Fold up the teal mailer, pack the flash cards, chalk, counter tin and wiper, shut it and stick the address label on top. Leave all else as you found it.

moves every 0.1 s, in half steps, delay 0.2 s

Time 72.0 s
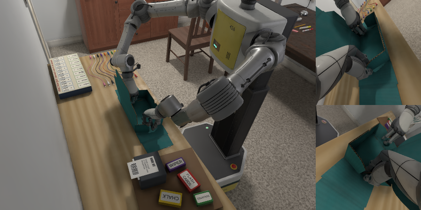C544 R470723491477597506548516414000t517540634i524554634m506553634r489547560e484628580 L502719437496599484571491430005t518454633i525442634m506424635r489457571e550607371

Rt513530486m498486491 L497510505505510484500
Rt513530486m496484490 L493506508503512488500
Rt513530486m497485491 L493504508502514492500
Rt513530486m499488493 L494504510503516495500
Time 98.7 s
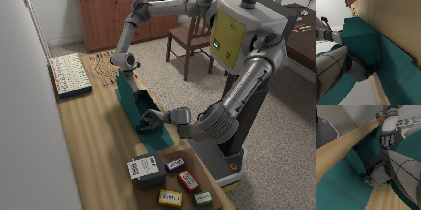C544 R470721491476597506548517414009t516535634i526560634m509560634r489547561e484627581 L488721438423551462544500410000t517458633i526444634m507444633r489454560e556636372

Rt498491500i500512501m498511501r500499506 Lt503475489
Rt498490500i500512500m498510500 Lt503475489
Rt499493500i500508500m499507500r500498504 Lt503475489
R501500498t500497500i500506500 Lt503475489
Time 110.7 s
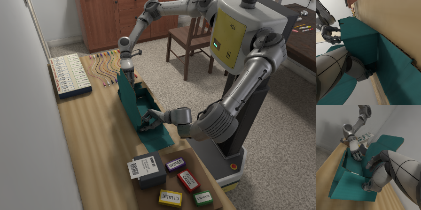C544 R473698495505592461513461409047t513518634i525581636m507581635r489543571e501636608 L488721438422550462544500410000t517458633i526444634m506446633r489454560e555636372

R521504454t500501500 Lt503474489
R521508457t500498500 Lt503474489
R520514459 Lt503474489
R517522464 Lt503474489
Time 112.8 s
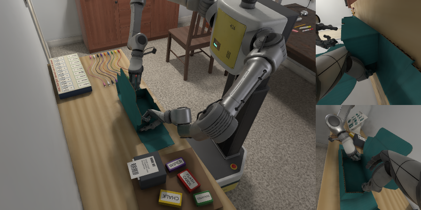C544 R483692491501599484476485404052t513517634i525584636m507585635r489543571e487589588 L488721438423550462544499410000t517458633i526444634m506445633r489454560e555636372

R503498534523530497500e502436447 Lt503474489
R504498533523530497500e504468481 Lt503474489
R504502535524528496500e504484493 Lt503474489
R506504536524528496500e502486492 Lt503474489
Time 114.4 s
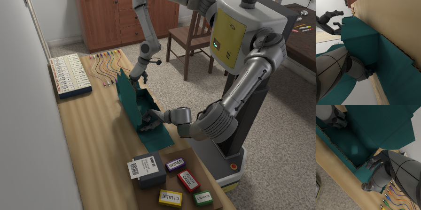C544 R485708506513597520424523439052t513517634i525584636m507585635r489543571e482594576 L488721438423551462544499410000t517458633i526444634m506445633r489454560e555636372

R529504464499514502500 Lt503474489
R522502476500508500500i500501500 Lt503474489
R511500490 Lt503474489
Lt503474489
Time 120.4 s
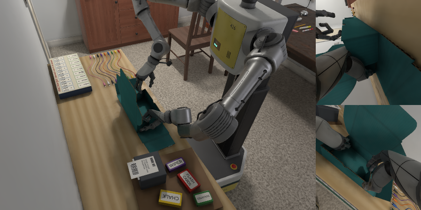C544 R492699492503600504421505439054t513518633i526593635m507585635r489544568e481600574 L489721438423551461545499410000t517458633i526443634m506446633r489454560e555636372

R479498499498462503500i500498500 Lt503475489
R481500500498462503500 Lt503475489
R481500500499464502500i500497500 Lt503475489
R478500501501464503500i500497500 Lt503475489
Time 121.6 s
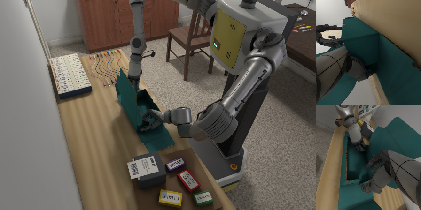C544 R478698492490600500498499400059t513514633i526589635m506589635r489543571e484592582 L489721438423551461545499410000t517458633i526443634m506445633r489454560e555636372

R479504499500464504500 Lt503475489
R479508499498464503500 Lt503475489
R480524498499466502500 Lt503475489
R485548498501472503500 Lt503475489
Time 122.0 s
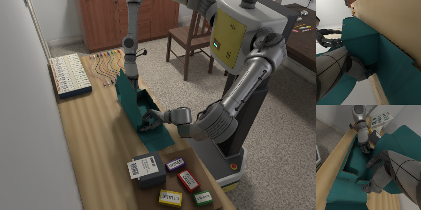C544 R473699492488599496525499403059t513514633i526589635m506589635r489543571e483593580 L489721438423551461545499410000t517458633i526443634m506445633r489454560e555636372

R492564493501482503500 Lt503475489
R499572486 Lt503475489
R511554474 Lt503475489
R519524460 Lt503475489
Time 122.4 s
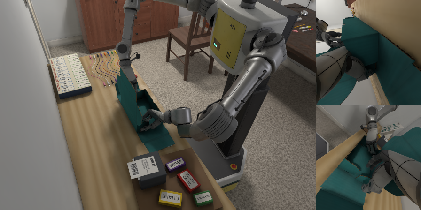C544 R470710490487599494542500409059t513514633i526589635m506589635r489543571e481604576 L489721438423551461545499410000t517458633i526443634m506446633r489454560e555636372

R522504452 Lt503475489
R524498449 Lt503475489
R511492478 Lt503475489
R488484528t500499500 Lt503475489
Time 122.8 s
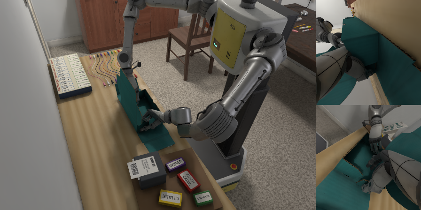C544 R473715483487599494542500409059t513514633i526589635m506589635r489543571e480607570 L489721438423551461545499410000t517458633i526443634m506445633r489454560e555636372

R480462556 Lt503475489
R487436553 Lt503475489
R491428546493502496500 Lt503475489
R489438549483506490500 Lt503475489
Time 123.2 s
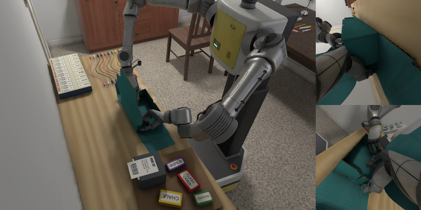C544 R472710488487599494542500409060t512513633i526589635m506589635r489543571e481600576 L488721438423551461544499410000t517458633i526443634m506445633r489454560e555636372

R484460553476508486500 Lt503475489
R480482553471510482500 Lt503475489
R476496551468510483500 Lt503475489
R476502551470510484500 Lt503475489
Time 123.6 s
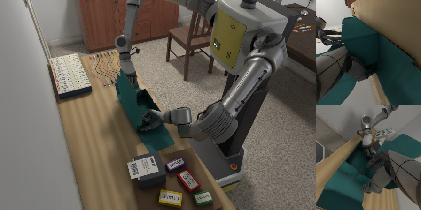C544 R470698497493598481537485408060t512513633i526589635m506589635r489543571e488603595 L489721438423551461544499410000t517458633i526443634m506445633r489454560e555636372

R477502549470512484500 Lt503475489
R478502548468512483500 Lt503475489
R478504548467512485500 Lt503475489
R478508548469512486500 Lt503475489
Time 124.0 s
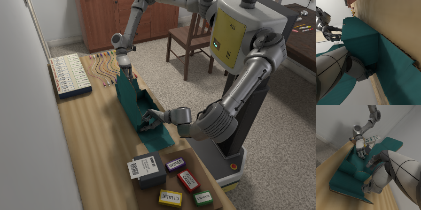C544 R465698506502593463528463411060t512513633i526589635m506589635r489543571e494612605 L488721438423551461544499410000t517458633i526443634m506445633r489454560e555636372

R482524538472510485500 Lt503475489
R488548528475508487500 Lt503475489
R496566511484506492500 Lt503475489
R503574495 Lt503475489
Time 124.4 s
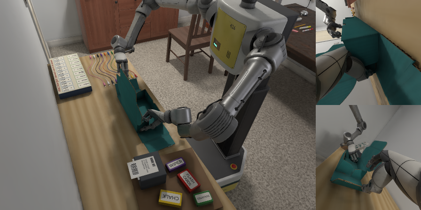C544 R461699515509581442516442420060t512513633i526589635m506589635r489543571e500623611 L489721438423551461545499410000t517458633i526443634m506445633r489454560e555636372

R504556489 Lt503475489
R504526493 Lt503475489
Lt503475489
Lt503475489
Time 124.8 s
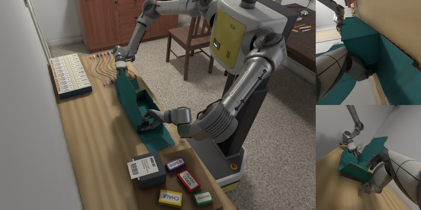C544 R461713516510576436512435425060t512513633i526589635m506589635r489543571e500636607 L488721438423551461544499410000t517458633i526443634m506445633r489454560e555636372

Lt503475489
Lt503475489
Lt503475489
R502498497 Lt503475489
Lt503475489
Lt503475489
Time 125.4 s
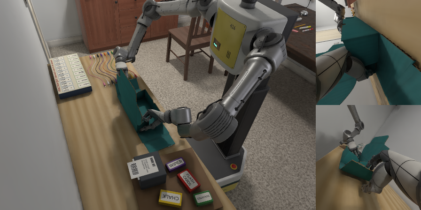C544 R461713516510577436512436424060t512513633i526589635m506589635r489543571e500636607 L489721438423551461544499410000t517458633i526443634m506445633r489454560e555636372

Lt503475489
Lt503475489
R504496493 Lt503475489
R513490478500502500500 Lt503475489
R522484464 Lt503475489
R524486463 Lt503475489
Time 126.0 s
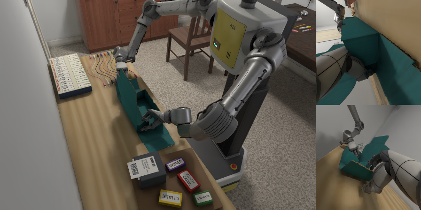C544 R461713515510577436512436424060t512513633i526589635m506589635r489543571e501636608 L488721438423551461544499410000t517458633i526443634m506445633r489454560e555636372

R521488466 Lt503475489
R516486470 Lt503475489
R513480475 Lt503475489
R512474477t500502501 Lt503475489
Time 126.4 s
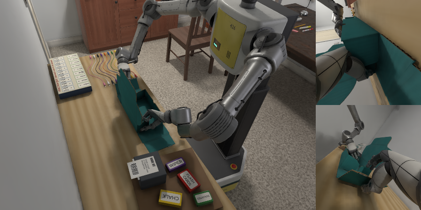C544 R466711508509577436511436424060t512512633i526589635m506589635r489543571e501636608 L489721438423551461544499410000t517458633i526443634m506445633r489454560e555636372

R513472475 Lt503475489
R513472475t501505501 Lt503475489
R514476473t501506500 Lt503475489
R515478472t501507500 Lt503475489
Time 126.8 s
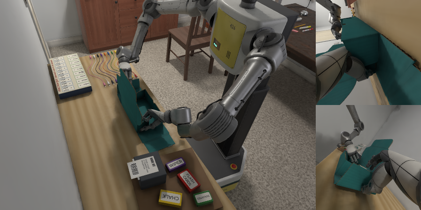C544 R468705503509577437511436424064t512509634i526589635m506589635r489543571e500633609 L488721438423551461544499410000t517458633i526443634m506446633r489454560e555636372

R513482471t501508500 Lt503475489
R510488480t501508500 Lt503475489
Rt501507500 Lt503475489
Lt503475489
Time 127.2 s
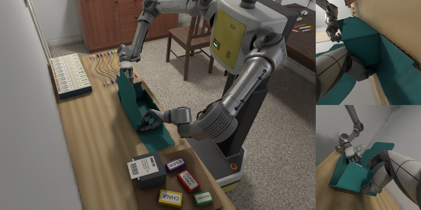C544 R471701498509577437512436424061t512512634i526589635m506589635r489543571e500632609 L488721438423551461545499411000t517458633i526444634m506445633r489454560e555636372

Lt503475489
Lt503475489
Lt503475489
R502500492i500497500m500497500 Lt503475489
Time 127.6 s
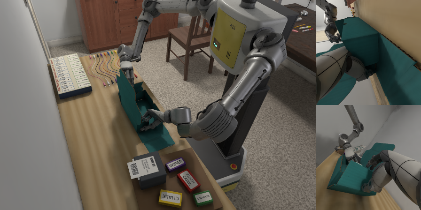C544 R471700498509577437511436424058t513515634i526589635m506589635r489543571e500632609 L488721438423551461545499411000t517458633i526444634m506445633r489454560e555636372

R510494480t501505500i500495500m500495500 Lt503475489
R513490471i500495500 Lt503475489
R515490467i500495500m500495500 Lt503475489
R516492465i500499500m500499500 Lt503475489
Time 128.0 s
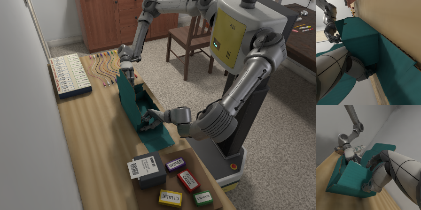C544 R472699495509577437511436424052t513516634i526585635m506585635r489543571e500632608 L488721438423551461545499411000t517458633i526444634m506445633r489454560e555636372

R516496465t500507499i500498500m500497499r500500499 Lt503475489
R516498465t501508499i500498500m500496499r500501498 Lt503475489
R515500467t500508499i500496500m500496500r500500497 Lt503475489
R510496483t500508499i500496500m500496500r500500497 Lt503475489
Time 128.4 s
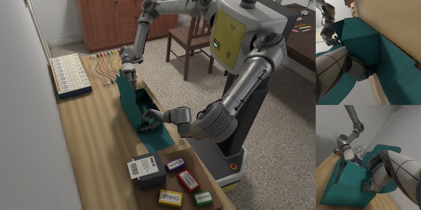C544 R475698489509577437511436424046t514520634i526582635m506582635r489543570e499634607 L488721438423551461545499411000t517458633i526444634m506445633r489454560e555636372

R494488517t499497501i500500501m500501501r500500502 Lt503475489
R478480552500506500500t499493501i500502500 Lt503475489
R472484570503516499500t499491501r500500503e526470546 Lt503475489
R472494574504526498500e538482553 Lt503475489
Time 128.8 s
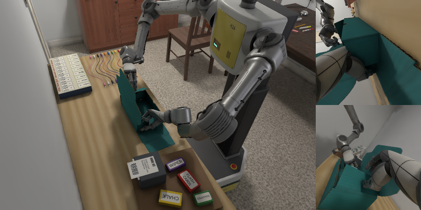C544 R475696489509577437511436424039t514524634i526580636m506580635r489544569e499634606 L488721438423551461545499411000t517458633i526444634m506445633r489454560e555636372

R474500571505532499500t500498500 Lt503475489
R477504568507536500500t500501500 Lt503475489
R480506565506538501500t500502500 Lt503475489
R484512558506538501500 Lt503475489
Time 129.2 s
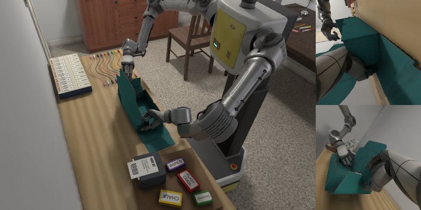C544 R468695507495579439492439421047t513518634i526581635m506581635r489544571e511630621 L488721438423551461545499410000t517458633i526443634m506445633r489454560e555636372

R492520544504538500500 Lt503475489
R502530527504538500500t500501500 Lt503475489
R511542513504540500500 Lt503475489
R517552503502542501500 Lt503475489
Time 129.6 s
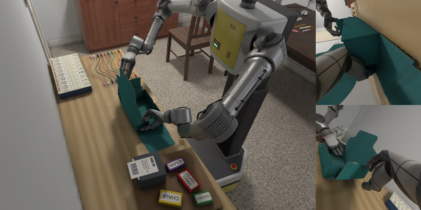C544 R465699517481581445473442423045t513520634i526581635m506581635r489544571e523638629 L488721438423551461545499410000t517458633i526443634m506445633r489454560e555636372

R518556497501542503500 Lt503475489
R516548496501536503500 Lt503475489
R509526496 Lt503475489
Lt503475489
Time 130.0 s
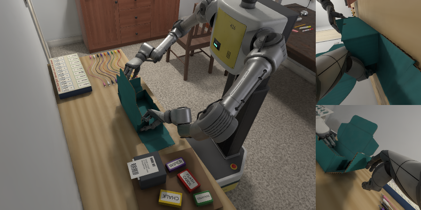C544 R467709518467582453452443433045t514520634i526581635m506581636r489544571e551672624 L489721438423551461545499410000t517458633i526443634m506445633r489454560e555636372

R500502496500502500500 Lt503475489
R501500498500502500500 Lt503475489
Lt503475489
R506500487 Lt503475489
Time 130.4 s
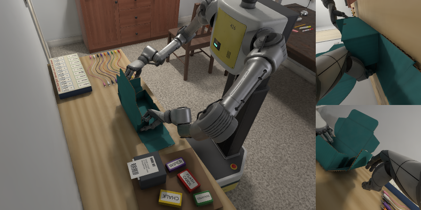C544 R468711518464582455449443436045t514520634i526581635m506581636r489544571e560681618 L488721438423551461545499410000t517458633i526443634m506445633r489454560e555636372

R516502465 Lt503475489
R526502450 Lt503475489
R527500448498500503500 Lt503475489
R526496453494500506500 Lt503475489
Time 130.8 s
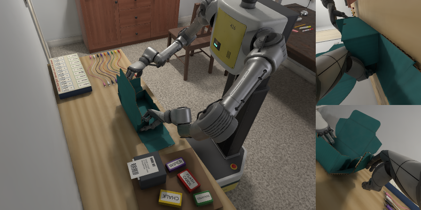C544 R471712512464582455449442436045t514520634i525581635m506581636r489544571e562686613 L488721438423551461545499410000t517458633i526444634m506445633r489454560e555636372

R523490458490498508500 Lt503475489
R521484461488492509500 Lt503475489
R517480464489484507500 Lt503475489
R512480465492476505500 Lt503475489
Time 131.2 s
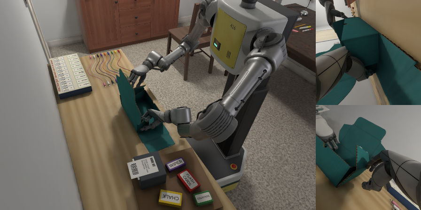C544 R475710504461577450452437439045t514520634i525582635m506581636r489544571e566691607 L488721438423551461545499411000t517458633i526444634m506445633r489454560e555636372

R509486466500468500500 Lt503475489
R509494466510464495500i502502501 Lt503475489
R506500466517464491500i503508503 Lt503475489
R504504467519464493500i504515504 Lt503474488
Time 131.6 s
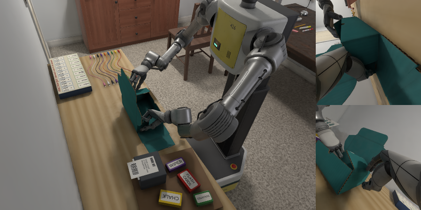C544 R478706497471576442467435431039t514520634i522569632m506581636r489544571e549681615 L489721438422550461544499410000t517458633i526443634m506446633r489454560e555636372

R500506472523466493500i505522505 Lt503474488
R498508476525470494500i506528506 Lt503474488
R495506485526470495500 Lt503475489
R496504491526470495500i500501500 Lt502475489
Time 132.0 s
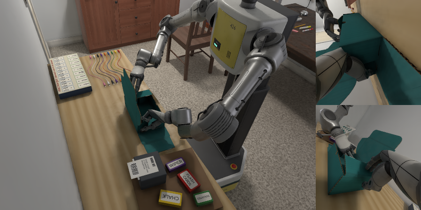C544 R478708492487585449483448416047t514521634i527586637m506581635r489544571e521659616 L489721438422549461544499410000t517457633i526443634m506445633r489454560e555637372

R495506492527470493500i498494499 Lt502475489
R496506491526470495500i497493499m501500500 Lt503475489
R495506492526470499500 Lt503475489
R495508492527470502500 Lt503475489
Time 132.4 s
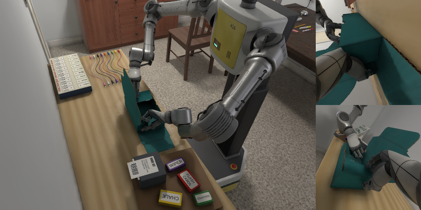C544 R479709490499593464502464407046t514520634i526583636m507581635r489544571e497630605 L489721438422549461544499410000t517458633i526443634m506446633r489454560e555637372

R495508492527470502500i500499500 Lt503475489
R496508495528470503500 Lt503475489
R496508495527470505500 Lt503475489
R496506495523474505500 Lt503475489
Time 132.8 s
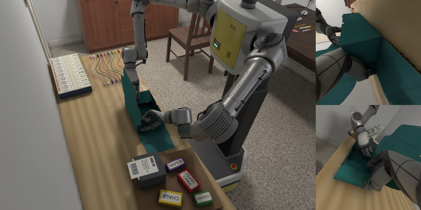C544 R478711489503598481523480405045t514520634i525581636m507582635r489544571e482602578 L489721438422549461544499410000t517458633i526443634m506445633r489454560e555637372

R498502496513486501500 Lt503475489
R500502500m499499500 Lt503475489
Lt503475489
Lt503475489
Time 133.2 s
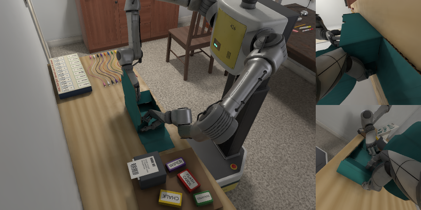C544 R477712489503600491534490407045t514520634i526581636m507582635r489544571e480592563 L489721438422550461544499410000t517458633i526443634m506445634r489454560e555637372

Lt503475489
R501500498502500501500t501503500i500499500m500499500 Lt503475489
R504500498506500501500t501505500m501500500 Lt503475489
R507502497508500502500t501505500 Lt503475489
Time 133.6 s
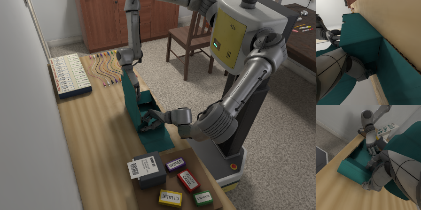C544 R478712489503600491535491407045t514521634i526581636m507582635r489544571e480592562 L489721438422549461544499410000t517458633i526443634m506445634r489454560e555637372

R507502497508502502500t501505500 Lt503475489
R507502497508502502500t501504500 Lt503475489
R507502497508502502500t501504500m499500500 Lt503475489
R507502497508502502500t501504500 Lt503475489
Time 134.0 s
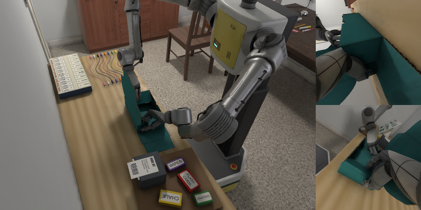C544 R479712489501600497534496406039t515527634i525581636m507582635r489544571e480591561 L489721438422549461544499410000t517458633i526443634m506445634r489454560e555637372

R504506500t500507498i500495499m500496499 Lt503475489
R502508504t500507498r500500498 Lt503475489
R499510506t501509498i500495499m500495499r500500497 Lt503475489
R500508504t500509498i500496499r500500497 Lt503475489
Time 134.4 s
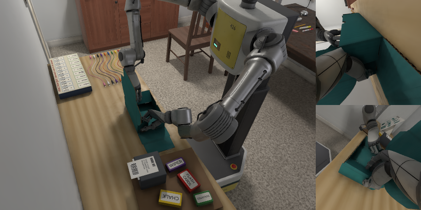C544 R479713489500600500533500406035t515529634i526579635m507581635r489544571e480591560 L489721438422549461544499410000t517458633i526443634m506445633r489454560e555637372

R501506503t500508498i499495499m500496499r500501497 Lt503475489
Rt500508498i499495499m500496499 Lt503475489
Rt500509498i499495499m500496499r500501498 Lt503475489
Rt500510498i500495500m500496500 Lt503475489
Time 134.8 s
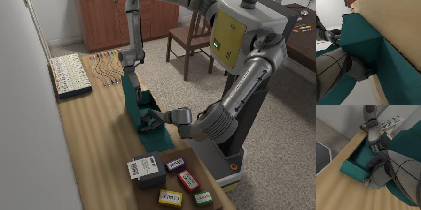C544 R479714490500600500533500406030t516532633i525577635m507579634r489544567e480592561 L489721438422549461544499410000t517458633i526443634m506445634r489454560e555637372

Rt500511497i500495499m500496499r500500499 Lt503475489
Rt500513497i500494499m500495499r500500499 Lt503475489
Rt500514496i499493499m500495499r500500498 Lt503475489
R500502500t500515496 Lt503475489
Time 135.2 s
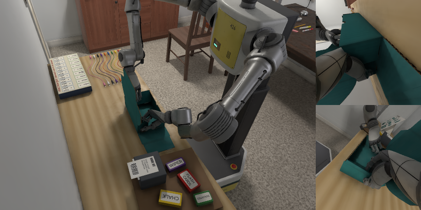C544 R479714490500600500533500406026t516533633i525574635m507576634r489545566e480592561 L489721438422549461544499410000t517458633i526443634m506446633r489454560e555637372

Rt500516495i499493499m500496499 Lt503475489
R502500501t499517495i499493498m499495499 Lt503475489
Rt499517495i499492498m499495499r500501499 Lt503475489
Rt499518494i499492498m500495499 Lt503475489
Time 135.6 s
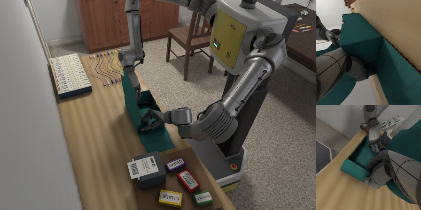C544 R478714490500600500533500406019t516536633i525571635m507572634r489545564e480592561 L489721438422549461544499410000t517458633i526443634m506446633r489454560e555637372

Rt499518493i500492498m500495498r500501499 Lt503475489
Rt499520493i500492498m500495499r500500499 Lt503475489
Rt499521492m500495499 Lt503475489
Rt499522492i499493498r500500499 Lt503475489
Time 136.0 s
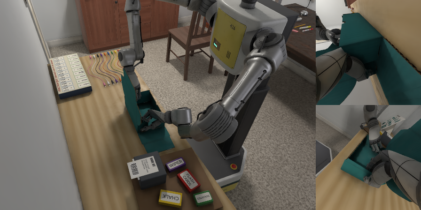C544 R478714491500600500533500405012t517539632i525567634m507568633r489546563e480592561 L489721438422549461544499410000t517458633i526443634m506446633r489454560e555637372

Rt499524491i499492498m500494498 Lt503475489
R503496495t499525490i499491497r500501499 Lt503475489
R503492495t498525490r500501499 Lt503475489
R502490497t498524490i498490497 Lt503475489
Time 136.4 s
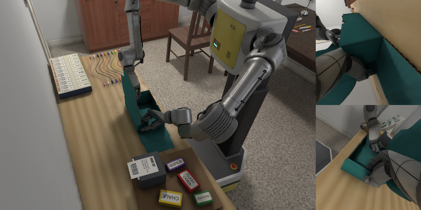C544 R478714491500600500533500405010t517540633i525566634m507567633r489546561e480592561 L489721438422549461544499410000t517458633i526443634m506446633r489454560e555637372

R504488498t498524490 Lt503475489
R503490499t497523490m499493497 Lt503475489
Rt497523490r500500499 Lt503475489
Rt497524490i499487496m499491497 Lt503475489
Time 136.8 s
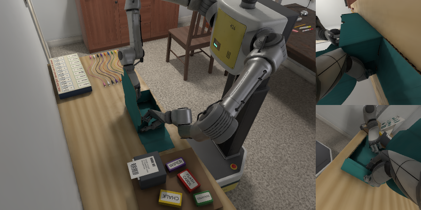C544 R478713491500600500533500406010t517542633i525567635m507568634r489547561e480590561 L489721438422549461544499410000t517458633i526443634m506446633r489454560e555637372

Rt497523490 Lt503475489
Rt496523490 Lt503475489
Rt496523490m500491496 Lt503475489
Rt496524490 Lt503475489
